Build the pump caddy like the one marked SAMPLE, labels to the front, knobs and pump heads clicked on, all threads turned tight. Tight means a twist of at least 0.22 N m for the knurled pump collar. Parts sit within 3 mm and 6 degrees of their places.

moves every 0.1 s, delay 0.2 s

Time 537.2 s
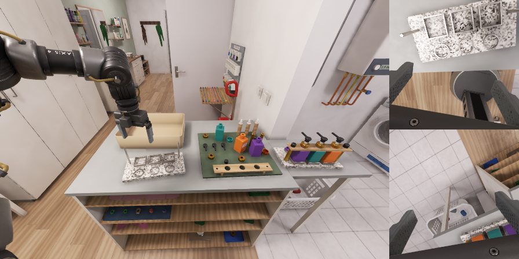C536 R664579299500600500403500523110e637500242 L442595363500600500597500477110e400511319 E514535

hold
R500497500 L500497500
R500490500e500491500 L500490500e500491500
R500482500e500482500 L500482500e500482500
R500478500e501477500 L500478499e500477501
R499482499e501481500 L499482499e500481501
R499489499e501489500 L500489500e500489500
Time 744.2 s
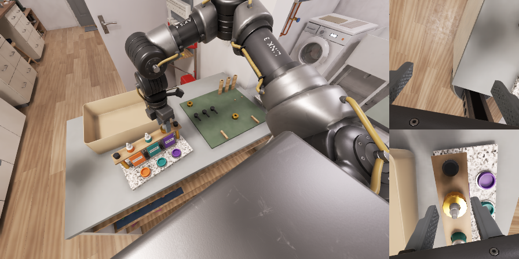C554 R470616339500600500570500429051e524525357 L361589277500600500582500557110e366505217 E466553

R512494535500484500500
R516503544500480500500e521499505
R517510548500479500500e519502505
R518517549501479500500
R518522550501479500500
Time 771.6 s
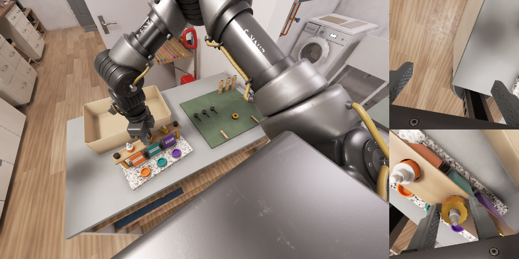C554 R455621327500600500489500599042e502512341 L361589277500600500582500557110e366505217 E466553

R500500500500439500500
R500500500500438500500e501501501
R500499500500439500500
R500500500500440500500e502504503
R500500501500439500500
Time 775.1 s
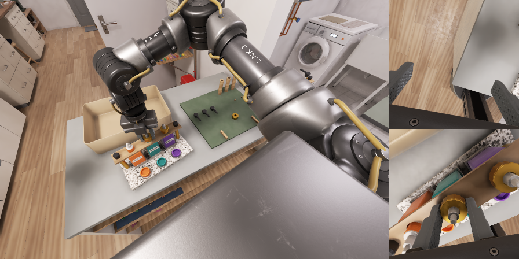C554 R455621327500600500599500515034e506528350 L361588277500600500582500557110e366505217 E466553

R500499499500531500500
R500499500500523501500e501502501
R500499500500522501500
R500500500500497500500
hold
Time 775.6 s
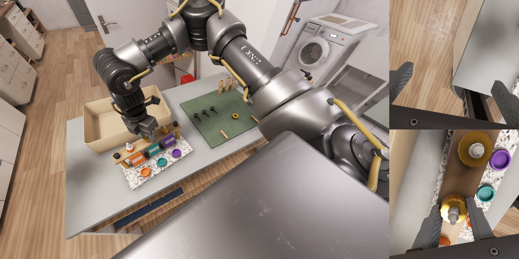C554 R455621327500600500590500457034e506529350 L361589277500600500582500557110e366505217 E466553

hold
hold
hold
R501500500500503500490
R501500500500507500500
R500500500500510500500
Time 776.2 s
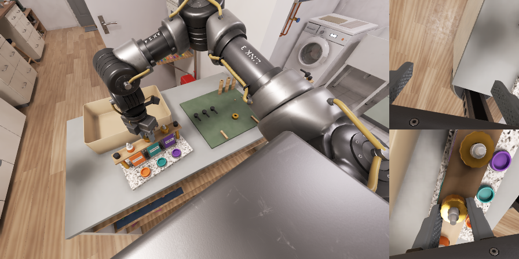C554 R455621327501600500592499462034e506529350 L361589277500600500582500557110e366505217 E466553

R500499500500509500500e499496498
R500499500500506500500
hold
hold
R500499500500502500500
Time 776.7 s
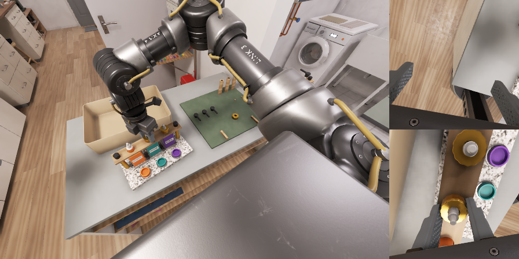C554 R455621327500600500588500452034e506528350 L361589277500600500582500557110e366505217 E466553

hold
hold
R500499500500501500510
R500499500500501500509
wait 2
R501499500
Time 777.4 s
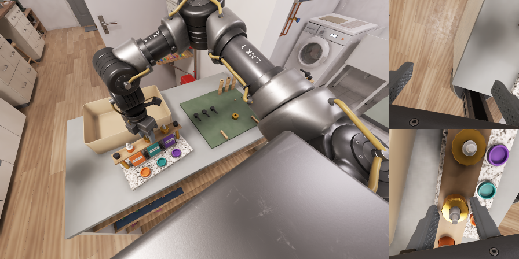C554 R455621327501600500587499451043e506528350 L361589277500600500582500557110e366505217 E466553

R501490500
R502479500500500500508
R506472503500499500500e511476498
R513472506500497500500e516469497
R522477511500492500500e524472501
R530483515500486500500e532479506
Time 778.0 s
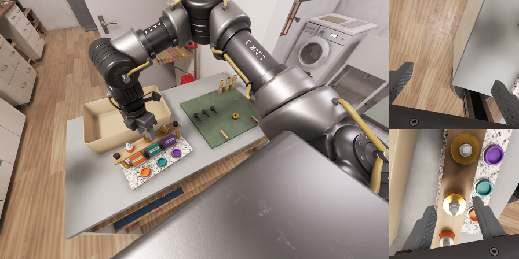C554 R456614327501600500587500451051e508523349 L361589277500600500582500557110e366505217 E466553

R538488521500482500500
R545490524500480500500
R546495525500481500500
R545500523500482500500
R542507522500483499500
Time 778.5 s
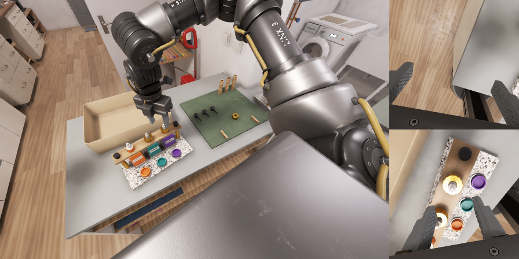C554 R471606335500600500596500472051e525513353 L361589277500600500582500557110e366505217 E466553

R541512522500482499500e540506509
R543518523500481500500e542512509
R545522524500480500500e545520510
R547523524500481500500
R546522524500483500500
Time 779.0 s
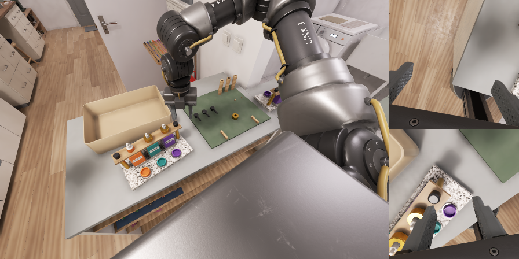C554 R491610347500600500600500502051e547516359 L361589277500600500582500557110e366505217 E466553

R541518522500484500500
R538516520500483500500
R540515521501481500500
R544516524501480500500e541513494
R547516525500480499500e541512492
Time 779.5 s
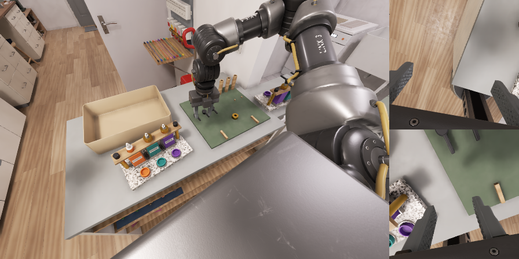C554 R512619358500600500595500532051e568526361 L361588277500600500582500557110e366505217 E466553

R547516525500481499500e537512491
R543515522500482500500
R539513521501483500500
R540514521501482500500
R543515523501480500500e531522488
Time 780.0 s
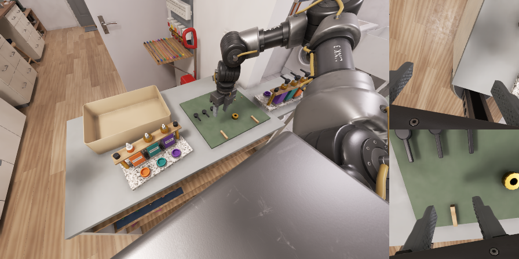C554 R534627370500600500580500560051e587532357 L361589277500600500582500557110e365505216 E466553

R545516524500480500500e529524488
R542516522500482500500e523517489
R529516515500488500500e512512494
R515515508501493500500e507510497
R505509503e503507499
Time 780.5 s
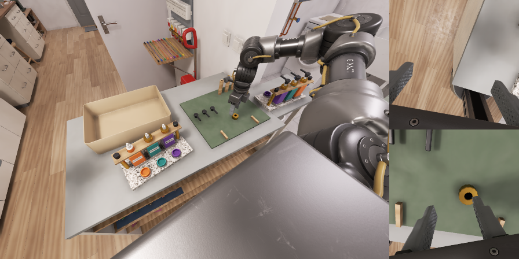C554 R554635381500600500558500581051e601541352 L361589277500600500582500557110e366505217 E466553

hold
R499500500
hold
hold
hold
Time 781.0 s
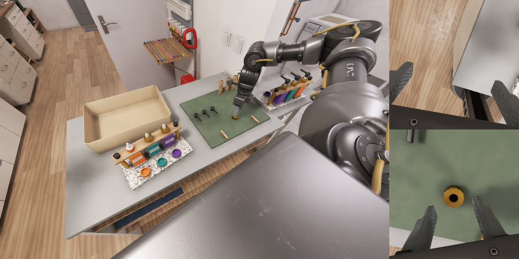C554 R558639383500600500553500585051e603544351 L361589277500600500582500557110e366505217 E466553

hold
R499500500
R499500500
hold
hold
R500507500
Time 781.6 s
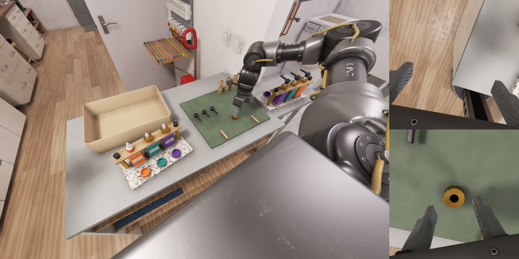C554 R558639383500600501553500585051e603544351 L361589277500600500582500557110e366505217 E466553

R500514500499499500500
R500520500e497513503
R500522500e497514503
R500520500e498513502
R500514500e497508502
R500507500e500505501
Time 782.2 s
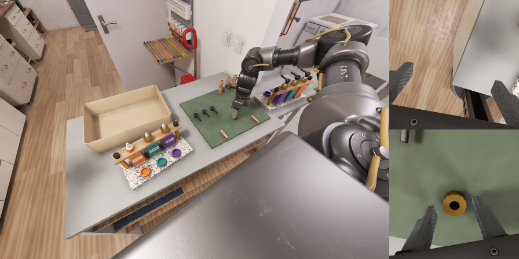C554 R558645383500600499552501585051e602548352 L361588277500600500582500557110e366504217 E466553

Re501501500
hold
R500500500500500500475
hold
hold
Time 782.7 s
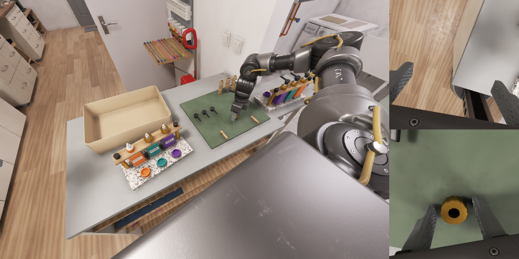C554 R558650383500600500552500585051e601550353 L361589277500600500582500557110e366505217 E466553

hold
R500500499
hold
R500499499
R499492499
R495484498500499500500
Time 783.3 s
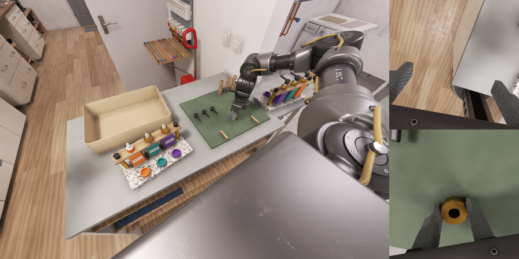C554 R557650383500600500552500585034e601550353 L361589277500600500582500557110e366505217 E466553

R483479491500498500500
R470478482500497499500
R459478476500496499500
R453477474500495500500
R452478474499495500500
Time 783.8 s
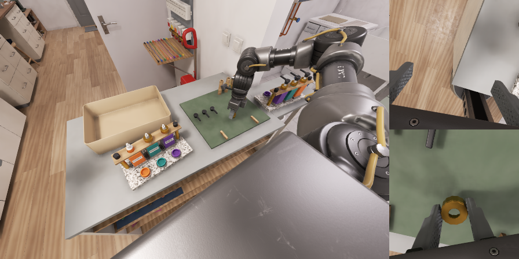C554 R550642378500600500550500587034e599548353 L361589277500600500582500557110e365505217 E466553

R453478474499495500500e465485514
R454477474500496500500e462482513
R454476473500496500500e459476511
R453475473500495500500e456472509
R453475473499495500500e453472506
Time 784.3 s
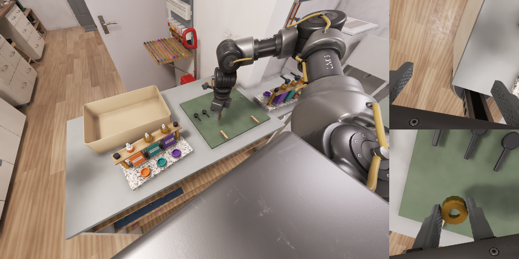C554 R527631366500600500543500590034e585541360 L361589277500600500582500557110e366505217 E466553

R453475474499495500500
R454475474499495500500
R454476474500496501500e452472497
R453478473500496501500e449470493
R452479472500495500500e448474491
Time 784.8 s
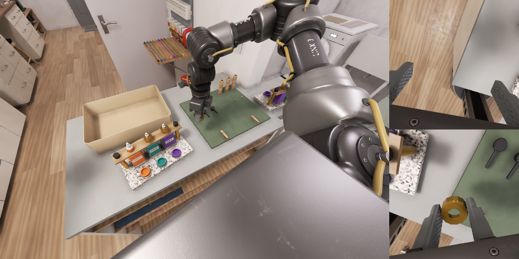C554 R505618353501600500535500594034e562529362 L361588277500600500582500557110e366504217 E466553

R452481472500495500500e450482490
R451482473500495500500e451486489
R451483473499495500500e451487486
R451485473499495500500e450489483
R450488472500495501500e451491481
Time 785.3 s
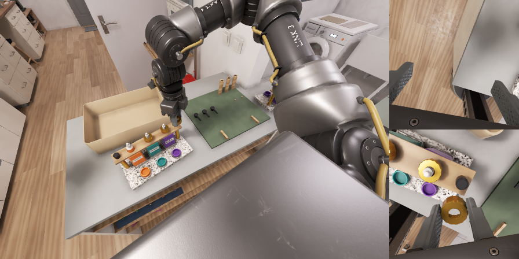C554 R481609339501600500528500596034e538517358 L361589277500600500582500557110e366505217 E466553

R450492471500495501500e451495479
R449495471500495501500e450498476
R449498471500495500500e450500473
R450499472500495500500
R456500475500495501500
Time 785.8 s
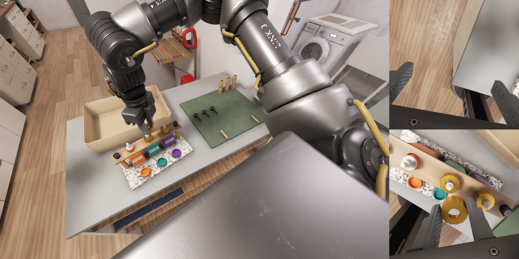C554 R457604326501600500520500598034e513514348 L361589277500600500582500557110e366505217 E466553

R465503480500496501500
R479509488
R491514495
R499511500
R501506501
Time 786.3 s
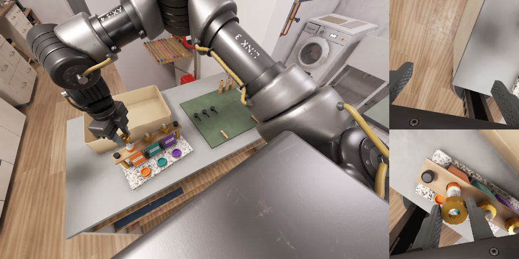C554 R440606316501600500514500599034e495516337 L361589277500600500582500557110e366505217 E466553

hold
hold
hold
hold
hold
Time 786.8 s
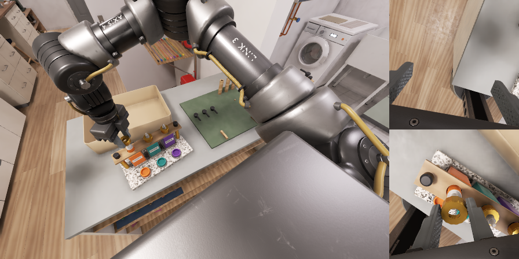C554 R440609316500600500514500599034e494518337 L361588277500600500582500557110e366505217 E466553

R501499501
hold
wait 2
R500505500
R499510500
R499515500
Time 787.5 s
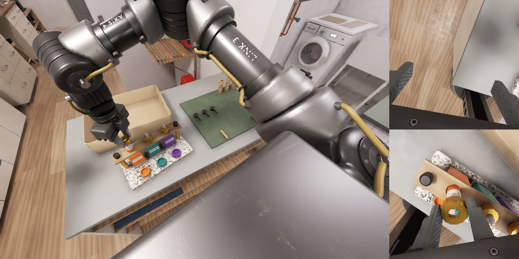C554 R440608316500600500514500599034e494518337 L361588277500600500582500557110e366505217 E466553

R499517500501500500500
R500518499
R501516499
R501512500
R501509500500503500500
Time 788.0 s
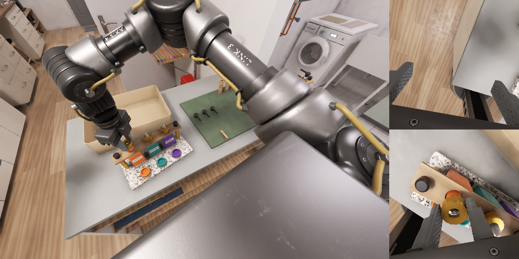C554 R440615316500600500514500599034e492522337 L361588277500600500582500557110e366505217 E466553

R500505500500522500500
R500502500500542500500
R500502500500555500500e501511505
R500502500500559500500e500502501
R500502500500559500500
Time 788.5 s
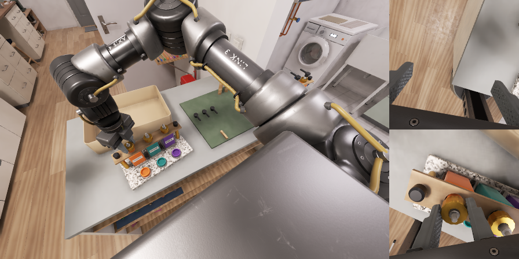C554 R439619316500600500539500592034e491526339 L361588277500600500582500557110e366505217 E466553

R500502499500560500500e500500500
R500502499500560500500e501501501
R500502500500559500500
R500502500500559500500e501500501
R500502500499559500500
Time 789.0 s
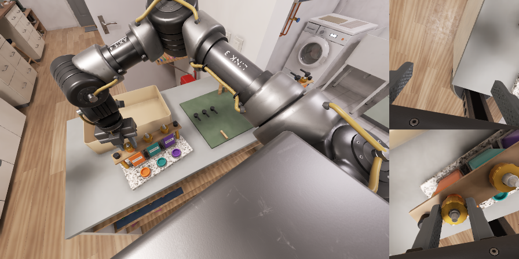C554 R440619316500600500598500519034e491527339 L361589277500600500582500557110e366505217 E466553

R500502499500559501500e501500501
R500502499500560501500e501500501
R499502500499559500500
R499502500499559500500e500501500
R499502500499559500500e501501501
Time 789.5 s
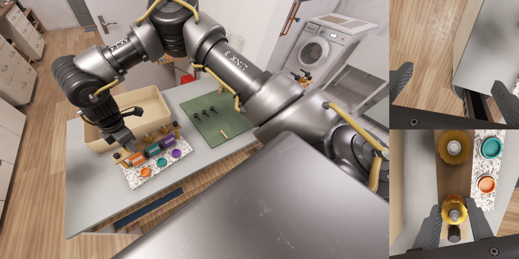C554 R440619316500600501570500429034e492528339 L361589277500600500582500557110e366505217 E466553

R500502500500560501500e500503501
R500502500500560501500e500502501
R500502500500556501500
R499502500499538500500
hold
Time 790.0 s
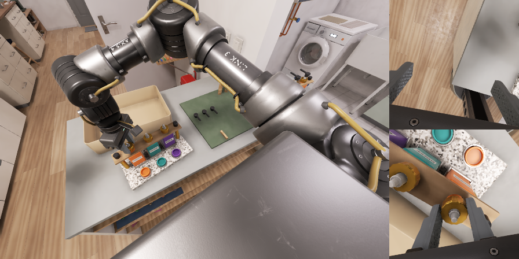C554 R440619316500600500480500402034e492528340 L361589277500600500582500557110e366505217 E466553

R499502500500504500500
hold
hold
hold
R500500500
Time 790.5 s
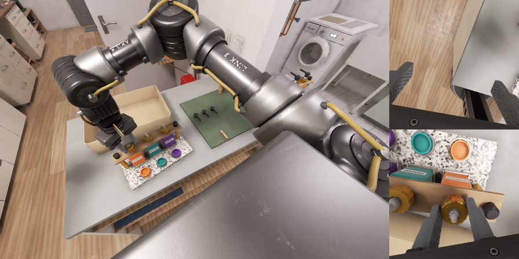C554 R440619316500600500449500414034e491529340 L361589277500600500582500557110e366505217 E466553

hold
hold
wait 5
R500501500499500500510
R499502500499497500508
R499502500499478500500
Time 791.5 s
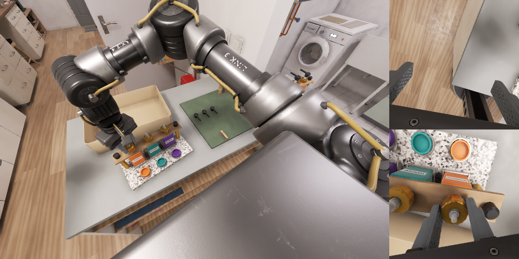C554 R440619315500600500449500414034e492529340 L361589277500600500582500557110e366505217 E466553

R500501500500456500500
R500499501500443500500e500487495
R500499500500439500500
R501500500500439500500
R501500500500439500500e499487494
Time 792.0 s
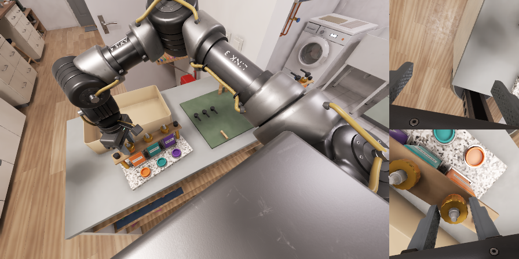C554 R440619316500600500504500400042e492527339 L361589277500600500582500557110e366505217 E466553

R500500500500440500500
R500500500500440500500e498484491
R500500500500439500500
R500499501500439500500
R500499500500439500500e497487490
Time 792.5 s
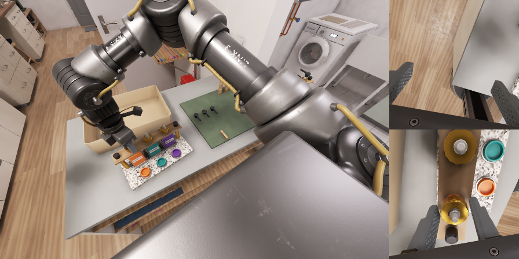C554 R440620316501600500587499451042e491521336 L361589277500600500582500557110e366505217 E466553

R501500500500440500500
R500500500500439500500
R500500500500439500500
R500500500500439500500e499494495
R500500500500439500500e500498499
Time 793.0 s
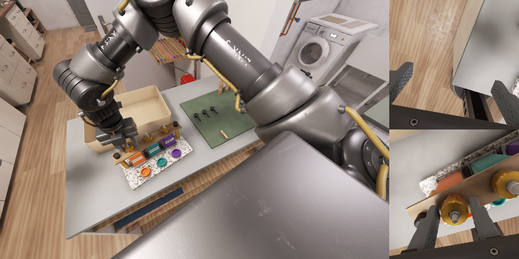C554 R440620316501600500588499548042e489515331 L361589277500600500582500557110e366505217 E466553

R500500500500439500500e501499500
R500500501500440500500e501500501
R500500501500439500500
R500499500500440500500e501500501
R500499500500439500500
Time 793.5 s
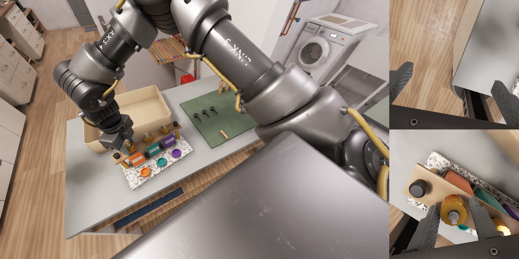C554 R440620316500600501505499600042e489513329 L361589277500600500582500557110e366505217 E466553

R500500500500439500500e502502503
R500500500500439500500
R500500500500440500500e501502503
R500499500500440500500
R500500500500440500500e501502503
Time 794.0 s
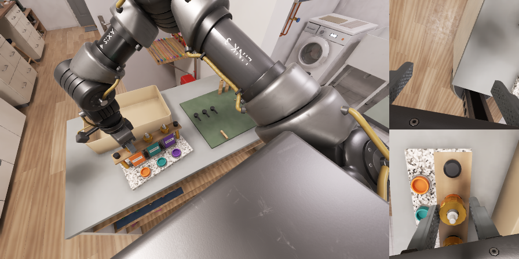C554 R440619316499600501417499556042e489512329 L361588277500600500582500557110e366505217 E466553

R500500500500438500500e501501501
R501500500500443500500
R501500500500461500500
hold
hold
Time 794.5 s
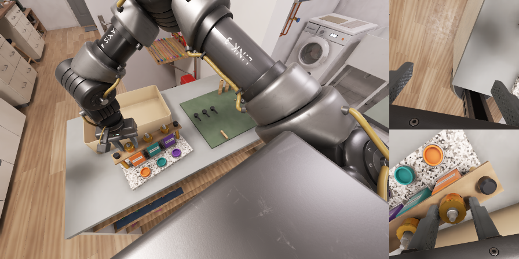C554 R440619316499600500407499463042e490512330 L361589277500600500582500557110e366505217 E466553

R500500500500500500484
hold
hold
hold
R500500500500504500500
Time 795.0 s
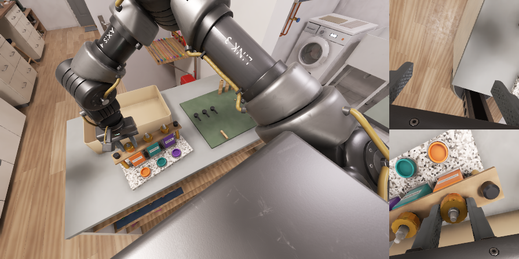C554 R440619316499600500410499456034e490511329 L361588277500600500582500557110e366505217 E466553

R500500500500523500500
R500500500500544500500
R500500500500557500500
R500500500500560500500
R500500500500561500500
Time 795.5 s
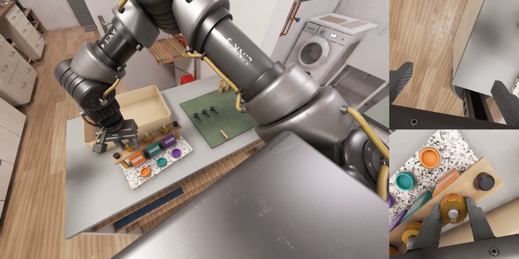C554 R440619316499600500400499492034e490513330 L361588277500600500582500557110e366505217 E466553

R500501500500562501500
R500501500500561501500e502512509
R499501500500561501500
R499501500500561501500
R499501500500561501500
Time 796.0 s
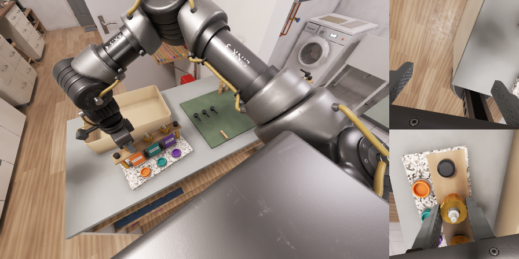C554 R440620316500600501441499581034e491520335 L361589277500600500582500557110e366505217 E466553

R499501500500561500500
R499501501500561500500
R500501500500561500500e501511505
R500501500500562500500e501504502
R500501500501561500500e500501500
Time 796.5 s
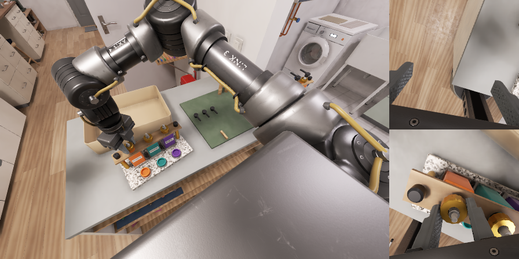C554 R440620316501600500538499592034e491527338 L361589277500600500582500557110e366505217 E466553

R500501500501561500500e500503501
R500501500500561500500e501500501
R499501501500561501500
R499501501500562501500e500500500
R500501500500561501500e501501501
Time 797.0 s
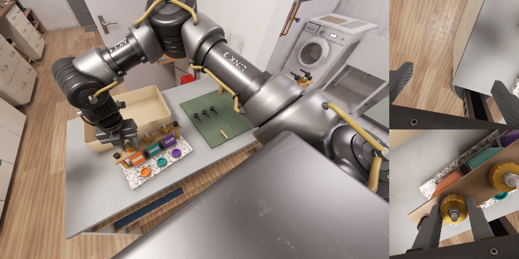C554 R440620316501600500599499516034e491528339 L361589277500600500582500557110e366505217 E466553

R500501500500561501500e501498500
R500501500500561501500e502501502
R499501501500561500500
R499501501500561500500e501502502
R499501501500562500500e501502502
